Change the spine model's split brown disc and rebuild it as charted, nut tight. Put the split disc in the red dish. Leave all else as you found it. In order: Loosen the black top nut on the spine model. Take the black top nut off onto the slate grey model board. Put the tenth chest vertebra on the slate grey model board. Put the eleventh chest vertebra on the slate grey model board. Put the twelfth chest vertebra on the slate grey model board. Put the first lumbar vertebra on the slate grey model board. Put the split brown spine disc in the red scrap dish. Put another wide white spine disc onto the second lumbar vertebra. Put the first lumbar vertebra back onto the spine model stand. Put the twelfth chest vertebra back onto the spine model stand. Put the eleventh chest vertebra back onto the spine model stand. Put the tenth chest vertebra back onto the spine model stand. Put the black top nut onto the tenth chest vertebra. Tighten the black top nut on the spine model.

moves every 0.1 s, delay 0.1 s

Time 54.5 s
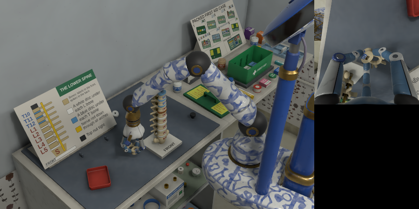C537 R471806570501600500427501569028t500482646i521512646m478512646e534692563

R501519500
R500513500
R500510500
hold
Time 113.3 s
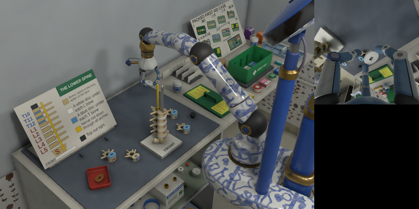C537 R484771653498600497539503592043t500477644i530513646m470513646e541701595

R505456490498481500500
R505458486498481500500
R507461484498482500500
R508464481497482500500
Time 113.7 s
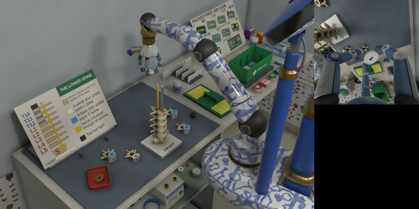C537 R487752648499600495512505599043t500477644i530513646m470513646e544697594

R508466478497481499500
R509469474498481499500
R509472471498481499500
R510475468498481499500
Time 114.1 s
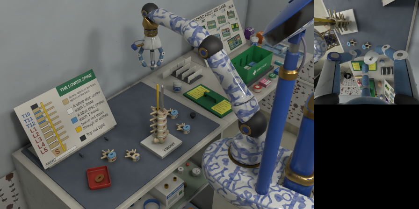C537 R491738638501600493485507599043t500477644i530513646m470513646e548691589

R511479466498482499500
R512482462498482499500
R513484458498481499500
R513488454497481499500
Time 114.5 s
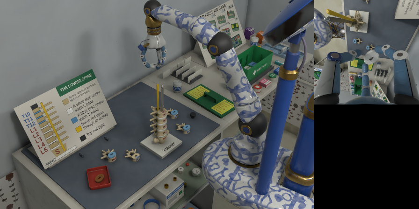C537 R496730623504600491459509591043t500477644i530513646m470513646e555682580

R514492452497482499500
R514495450498483499500
R513497452499484499500
R511499459499486498500
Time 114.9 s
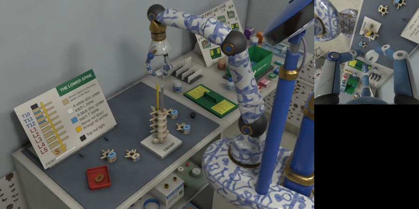C537 R502727602507599491437512576043t500477644i530513646m470513646e565675569

R508500471498490498500
R504500484498495499500
hold
hold
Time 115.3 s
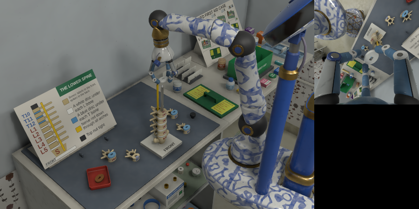C537 R505727592510599491428514568043t500477644i530513646m470513646e571672562

hold
hold
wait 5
R500501500
R501504500
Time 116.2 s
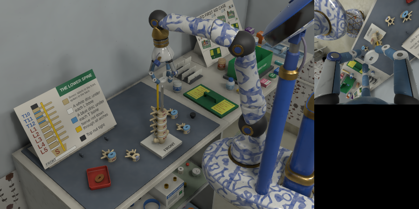C537 R505727592510599490428514568043t500477644i530513646m470513646e571672563

R502508501
R502511501
R501511500
R499506499
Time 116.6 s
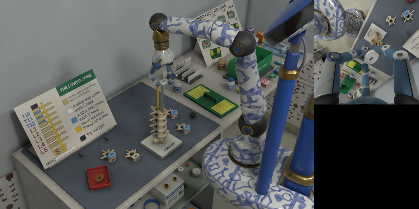C537 R505730592510599490428514568043t500477644i530513646m470513646e572672562

R496502499
R495500500
R495500500
R498501499501500501500
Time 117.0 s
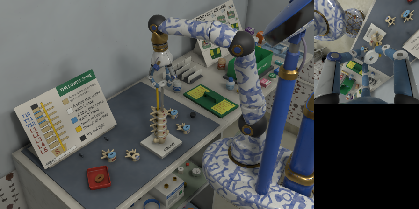C537 R504732592510599490428514568043t500477644i530513646m470513646e571672563

R500503499502500502500
R501504499503500503500
R500504500
R500504500502499502500
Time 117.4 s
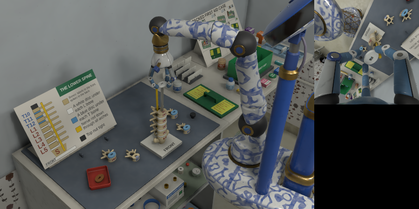C537 R504733592507599493428510568043t500477644i530513646m470513646e572672562

R500504500502499503500
R501502499503500503500
R501501499502500502500
R500502499502500502500
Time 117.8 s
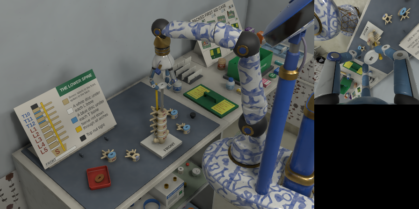C537 R504734592504600496427505568043t500477644i530513646m470513646e575671560

R501502500502500502500
R501501500502500503500
R501500500502500503500
hold
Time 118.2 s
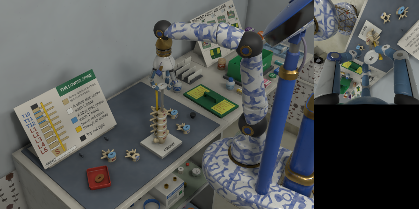C537 R504735592501600499427501568043t500477644i530513646m470513646e577671559

R500500499
hold
hold
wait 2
R500505500
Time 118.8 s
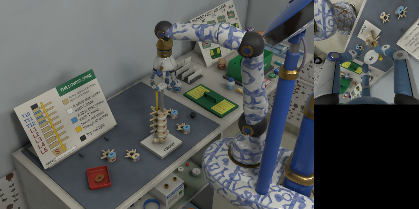C537 R504735591500600500427500568043t500477644i530513646m470513646e578670558

R500511500
R501513500502500501500
R501512500503500503500
R501512499506500506500m512498497
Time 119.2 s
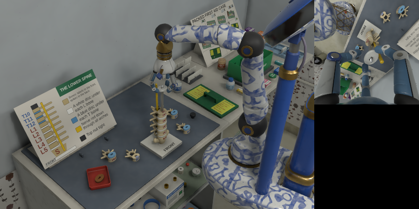C537 R504739591499600501427499568043t500477644i530513646m470513646e578670558

R502513499509500509500
R502514498511500512500
R502515498511500512500
R502515498511500512500
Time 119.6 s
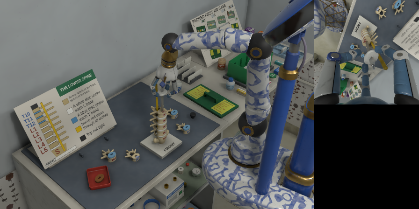C537 R504745591487598512428482567043t500477644i530513645m470513646e586669553

R502517499511500511500
R502525499507500507500
R500535500503500503500
R500537500
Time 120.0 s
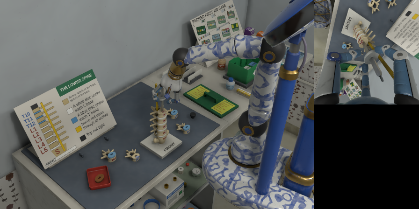C537 R504753591473593525432463564043t500477644i530513646m470513646e593669548

R500532500
R500524500
R500517500t500499501i490498498m511498498
R501508500t500495502i494500499m506500499
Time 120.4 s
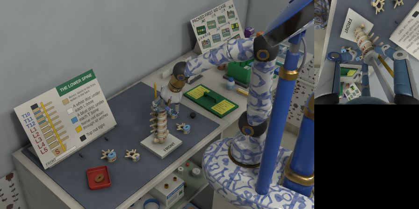C537 R504765591473593526432462563043t500477644i530513645m470512646e588669551

Rt500487502i502505500m498505500
Rt500482502i507508501m493508501
Ri507508501m493508501
Ri505506501m494507501
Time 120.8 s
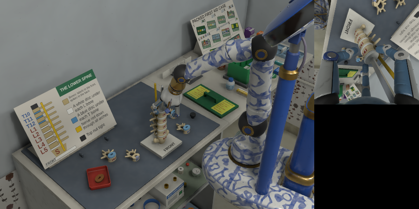C537 R504768591473593526432462563056t500465646i533517646m467516646e587669551

Rt500497500i502502500m498503500
hold
hold
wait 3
R500488500
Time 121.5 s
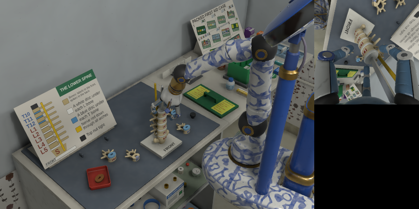C537 R504768591473593526432462563070t500457646i537521647m463522647e587669551

R500475500
R500463500
R499456500
R499451500
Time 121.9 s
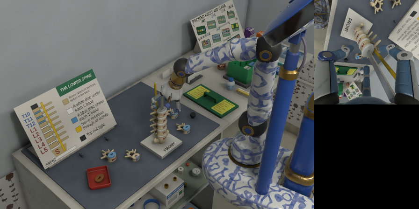C537 R504761591473593526433462563070t500457646i537521647m463522647e591669549

R499450500
R500450501
R500453501
R499462500
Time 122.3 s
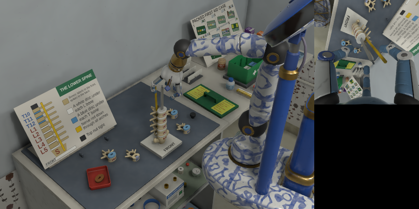C537 R504738591472593526433462563070t500457646i537521647m463522647e597670546

R499472500
R499485500
hold
hold
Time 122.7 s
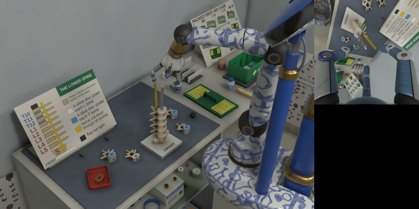C537 R504726591473593526432462563070t500457646i537521647m463522647e597670546

hold
R487500495499500499500t500505500i496498500m504497500
R472500490498500498500
R457501485497500498500t500505500i496498500m504497500
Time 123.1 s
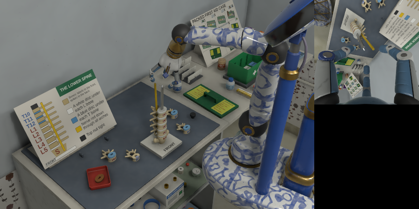C537 R501726590474593525432464564066t500459647i536521647m464520647e595670547

R450502482497500497500t500502500
R448505480497500497500t500505499i493496498m507496498
R447510480497499497500t500501500i499499500m502499500
R449515480496499497500t500504499i495497499m505497499
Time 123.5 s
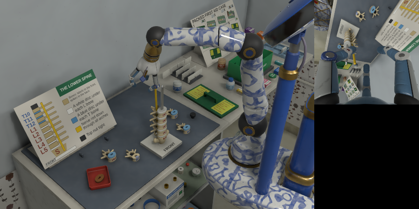C537 R483727583478595521431469565058t500463646i532518646m468518646e577670555

R451521481496500497500t500499501i502501501m498502501
R453528483496500497500i501501501
R458534485496500497500
R465541488496500497500
